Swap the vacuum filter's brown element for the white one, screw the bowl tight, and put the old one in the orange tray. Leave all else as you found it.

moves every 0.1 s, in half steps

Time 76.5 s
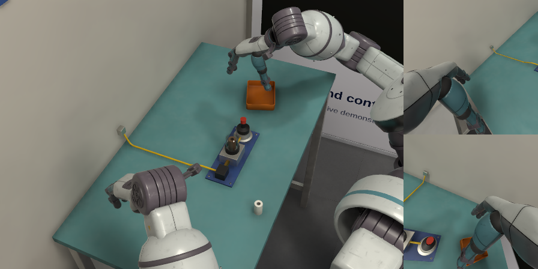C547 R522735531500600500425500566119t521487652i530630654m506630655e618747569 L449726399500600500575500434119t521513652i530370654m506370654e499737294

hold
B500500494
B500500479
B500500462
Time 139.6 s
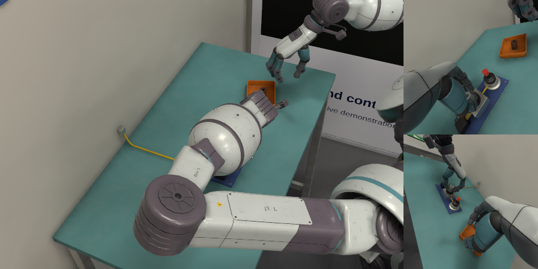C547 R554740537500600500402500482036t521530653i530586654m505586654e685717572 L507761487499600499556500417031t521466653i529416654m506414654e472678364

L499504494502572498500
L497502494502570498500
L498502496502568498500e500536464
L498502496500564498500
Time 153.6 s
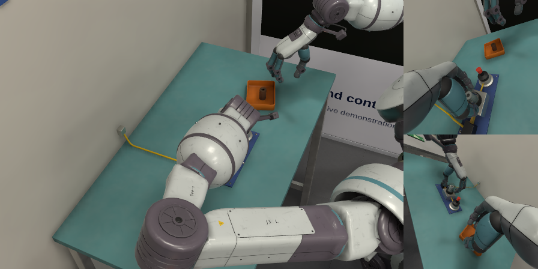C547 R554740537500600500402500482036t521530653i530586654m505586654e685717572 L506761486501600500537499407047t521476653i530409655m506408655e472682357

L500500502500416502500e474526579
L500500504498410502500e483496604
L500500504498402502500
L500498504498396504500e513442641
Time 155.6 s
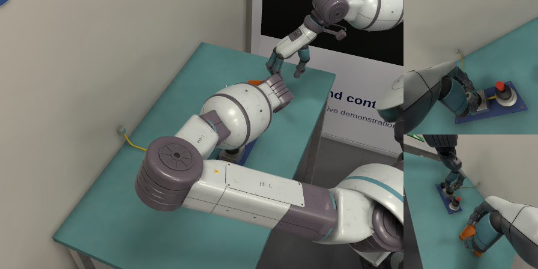C547 R554740537500600500402500482036t521530653i530586654m505586654e685717572 L506761487500600499598500478030t522468653i531418654m506417655e470677386

L500498496504602498500
L498498496504596498500e498554369
L498498496504588498500
L498498496504580498500
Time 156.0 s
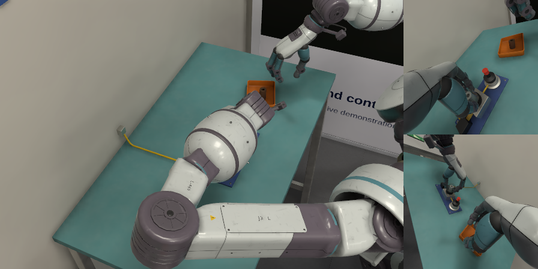C547 R554740537500600500402500482036t521530653i530586654m505586654e685717572 L506761487499600499551499414030t523468653i531418654m506417655e469688362

L498498496504574498500
L496498496502570498500
L496498498502568498500t500471491i498520494m500510496e501528472
L496498498502568498500
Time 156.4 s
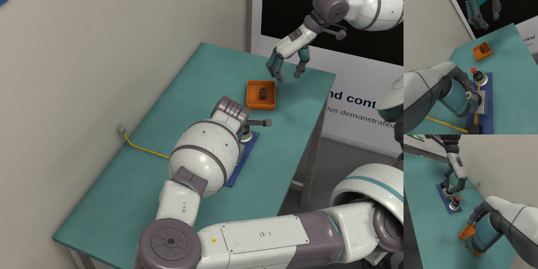C547 R554740537500600500402500482036t521530653i530586654m505586654e685717572 L506761486499600499501499400030t523468653i531418655m506417655e469694352

L494498499502566498500
L494498499500564498500e491522511
L494498501500566498500
L492498501500570498500
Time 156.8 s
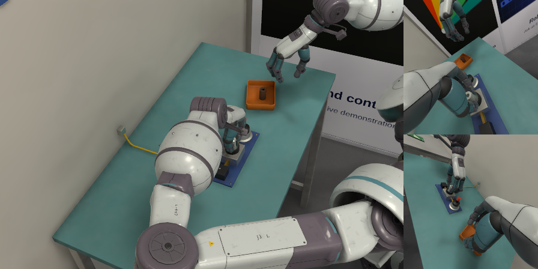C547 R554740537500600500402500482036t521530653i530586654m505586654e685716572 L506761486500600500454500411030t523468653i530417655m505417655e468698354

L492498501500574500500
L492498503500580500500t499473491i499522493m501511496
L492498503500590500500
L492498503498598500500e484506596
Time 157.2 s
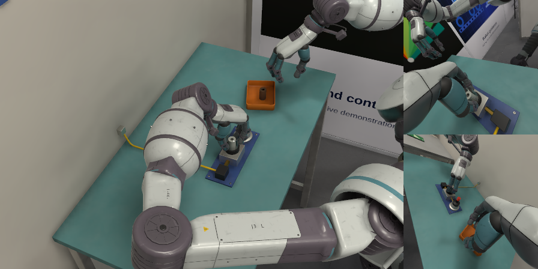C547 R554740537500600500402500482036t521530653i530586654m505586654e685717572 L505761486500600501412500453030t523467653i530416655m505417655e465699366

L492498505498604500500e488502612
L492498505498606500500e495496619
L493498507498608502500e501492621
L495498507498608502500e508480614
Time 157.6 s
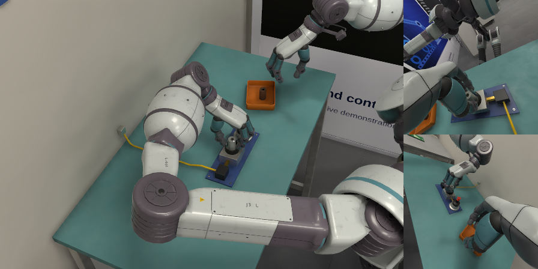C547 R554740537500600500402500482036t521530653i530586654m505586654e685717572 L505761486501600501404500528030t522467653i530416655m505416655e463700389

L495498507498608502500
L497498506498608504500
L499498506498608504500
L499498506498602504500t500481495i500515496m501509497e523458566
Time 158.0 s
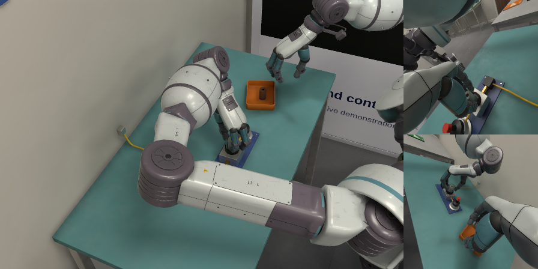C547 R554740537500600500402500482036t521530653i530586654m505586654e685717572 L504761486501600501453500588030t521467653i530417655m505416655e466696407

L500498504498584504500t500494499i500504499m500503499
L500498504498562504500t501500500i500499500m500499500
L500498502500534502500t501500500
Li500499500m500499500
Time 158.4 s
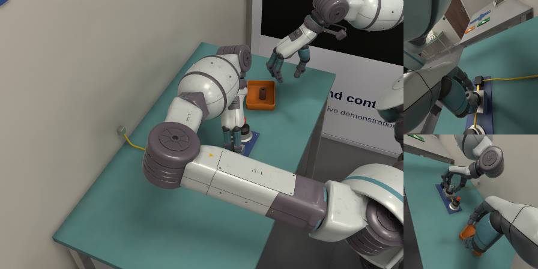C547 R554740537500600500402500482036t521530653i530586654m505586654e685717572 L505761487501600500497500600034t521469653i530415655m505414655e469691414

Lt500501500
Lt500503500i500497500m500497500
Lt500507499i500493499m501493499
Lt500506500i500495499
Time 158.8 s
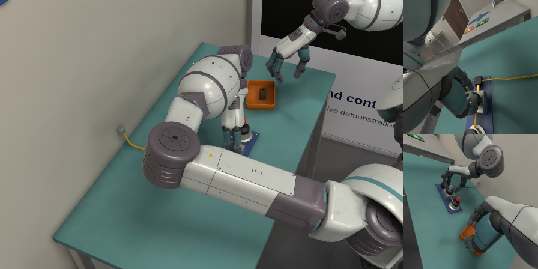C547 R554740537500600500402500482036t521530653i530586654m505586654e685717572 L505761487500600500498500600041t521472653i530411655m505410655e469691414

Lm501498500
L500500500500496500500t500501500
L500500500500480500500
L498500498500456500500
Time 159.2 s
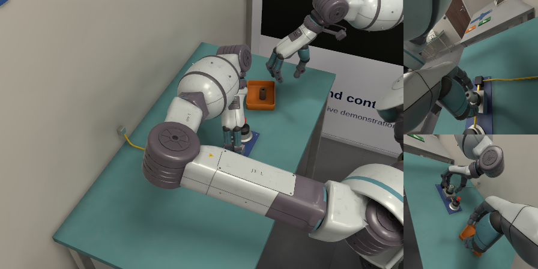C547 R554740537500600500402500482036t521530653i530586654m505586654e685717572 L505761487500600500492500600047t521476653i530408654m506408655e469691413

L498500496500426500500t500500501e491508469
L500500496500404500500
L500500498500394498500
L500500498502392498500
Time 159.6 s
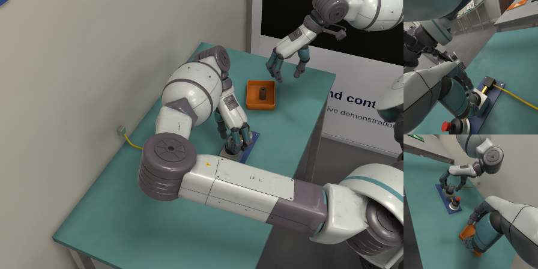C547 R554740537500600500402500482036t521530653i530586654m505586654e685717572 L504761486499600500442499581047t521476654i530408654m506408655e467692405

L500498498502392498500e486514407
L502498496502392498500
L502498498502392498500
L502498498504392498500
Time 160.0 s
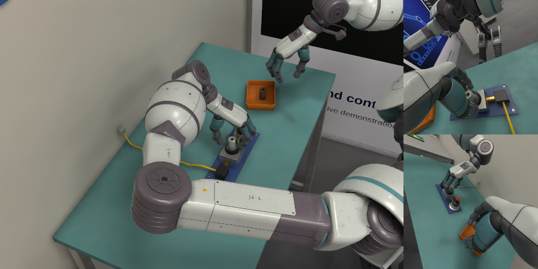C547 R554740537500600500402500482036t521530653i530586654m505586654e685717572 L505761486498600499401499515047t521476654i530408654m506408655e465693384

L502498498504392498500
L502498498504396498500
L504498500504406498500e516498404
L504498500504416500500
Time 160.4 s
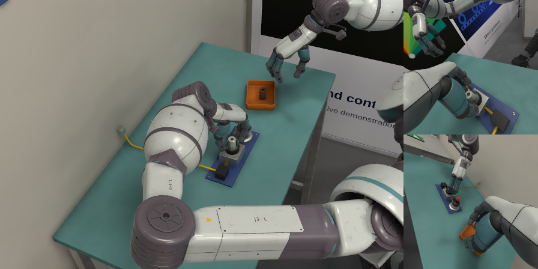C547 R554740537500600500402500482036t521530653i530586654m505586654e685717572 L505761486500600498424499435047t521476654i530408654m506408655e467692363

L502500502504424500500
L502498502504430500500
L502498500504436500500e516480466
L504498500502440502500
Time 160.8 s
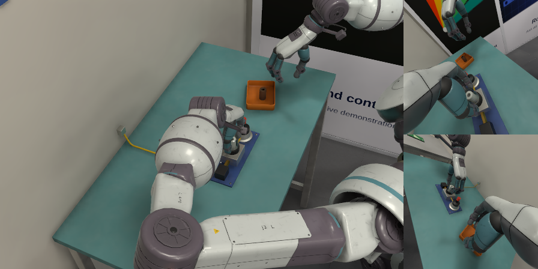C547 R554740537500600500402500482036t521530653i530586654m505586654e685717572 L505761486501600499467500406047t521476654i530408654m506408655e471687354

L502500500502440502500
L502500502500440502500
L502500500500440500500e505484510
L502500502500438502500e490514515
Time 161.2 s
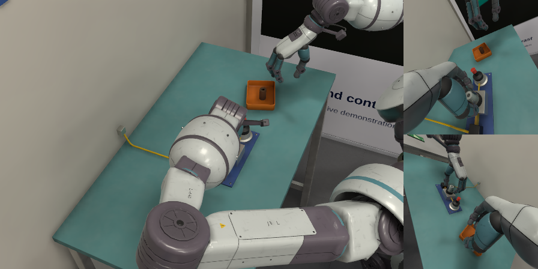C547 R554740537500600500402500482036t521530653i530586654m505586654e685717572 L506761486501600499511499401047t521476654i530408654m506408655e473681353

L500502502500430502500e479532532
L498500502500424502500e476534553
L500500502500416502500e476522577
L500500504498408502500e488484608
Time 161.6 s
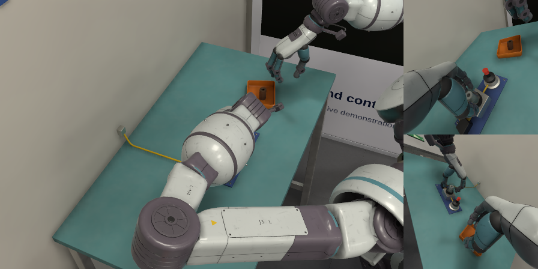C547 R554740537500600500402500482036t521530653i530586654m505586654e685717572 L505761486502600500555499417047t521476654i530408654m506408655e469687363

L500500504498402504500
L500500504498398504500e511442640
L498500504496394502500t500496500i500502501m500504500
L498500502496392502500t500494500i500504501m500506500e523460636
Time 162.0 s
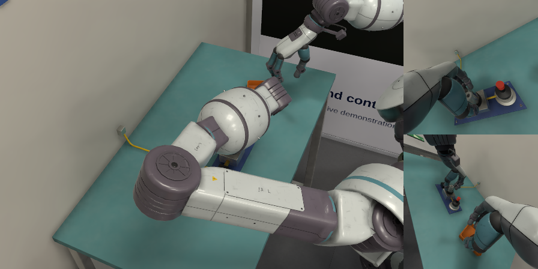C547 R554740537500600500402500482036t521530653i530586654m505586654e685716572 L505761487502600502599498485045t521475654i530409655m506409655e470677389

L498498502496402504500t500494500i500505500m500506500
L500498502494422503500t500499500i500507500m500506500e517488585
L500498502496448502500i500506500m500506500
L498500500496474502500i500506500m500501500
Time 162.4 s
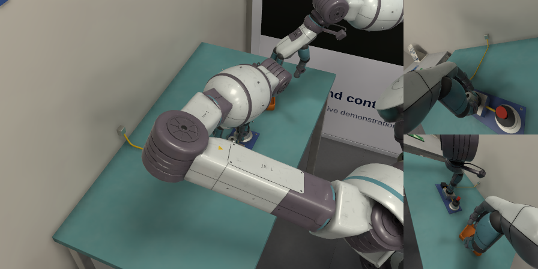C547 R554740537500600500402500482036t521530653i530586654m505586654e685717572 L505761488501600501592499539036t521472654i530415655m506415655e473674406

Lt501494499i500504499m500503499
L502500500498500500500t502481496i500509497m500506497
L502500500t502475494i499512496m500508497
L500500498500508500500t502478494
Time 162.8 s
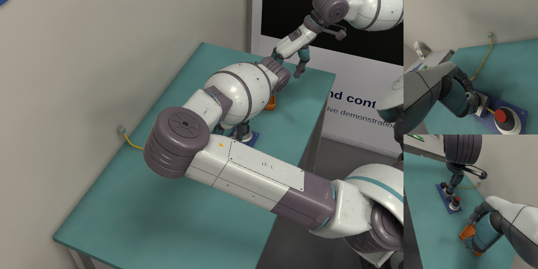C547 R554740537500600500402500482036t521530653i530586654m505586654e685717572 L505761488500600500590500544032t521469653i530418654m506416655e474674408

L500500498500526500500t502478494i499513496m500509497
L502500498500554500500t502477494i500515496m500510497e489508457
L502500498500584500500t501474492i500516495
L502500496502602498500t501471491i500518494m501511496e478528390
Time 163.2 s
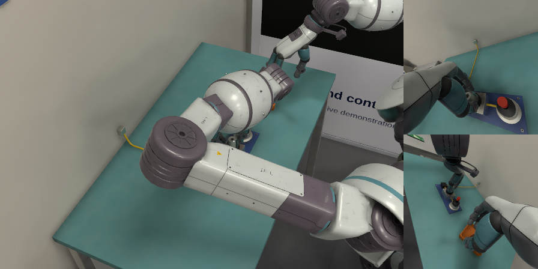C547 R554740537500600500402500482036t521530653i530586654m505586654e685717572 L505761488500600499600500508031t522469653i530418654m505417655e472675399

L501500494502608498500t501469490i499519494m501511496
L501498494502608500500e481556357
L501498494502602500500
L499498492504596498500e500552369
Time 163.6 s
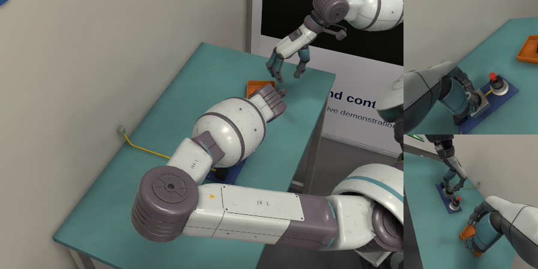C547 R554740537500600500402500482036t521530653i530586654m505586654e685717572 L506761487500600499582500443030t523468653i530418654m506417655e468684373

L497498492504588498500e506544387
L495498492504582498500e506548407
L495498494502578498500t499470491e505544431
L493498495502572498500
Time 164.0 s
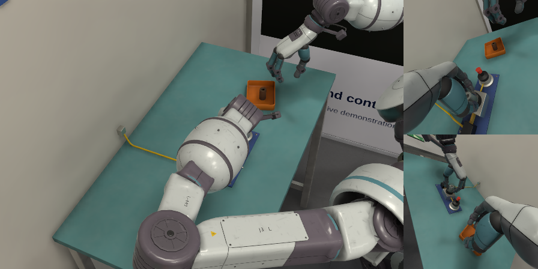C547 R554740537500600500402500482036t521530653i530586654m505586654e685717572 L506761487499600499526499403030t523468653i530417655m505417655e469692355

L493498495502568498500
L494498497502566498500
L492498497502566498500t498471490e496522496
L492498497500566500500e491524511
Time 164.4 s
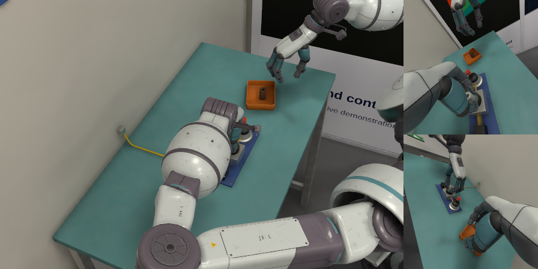C547 R554740537500600500402500482036t521530653i530586654m505586654e685717572 L506761486500600500476500403030t523468653i530417655m505416655e469697352

L490498499500566500500
L490498499500570498500
L490498501500576498500t497472491i499521493m501513495
L490498501498582500500
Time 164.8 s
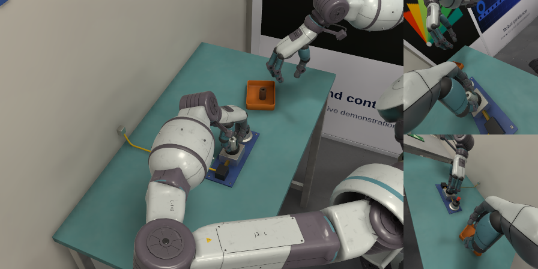C547 R555740537500600500402500482036t521530653i530586654m505586654e685717572 L506761486500600501431500428030t523467653i530417655m506416655e466700359

L488498503498592500500e483504584
L488498505498600500500e483508600
L490498505500586500500
L493498507500568500500
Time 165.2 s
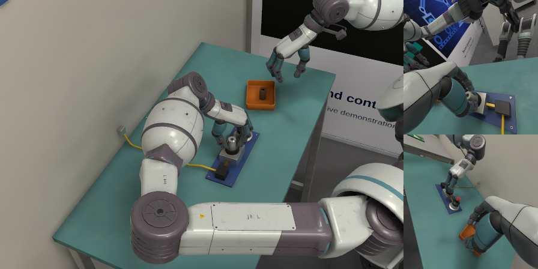C547 R554740537500600500402500482036t521530653i530586654m505586654e685716572 L505761485501600501401501486031t522467653i530416655m506415655e463701376

L492498505498558502500
L493498507498558502500
L495498507498558502500
L495498507498554502500t496473491i500523493
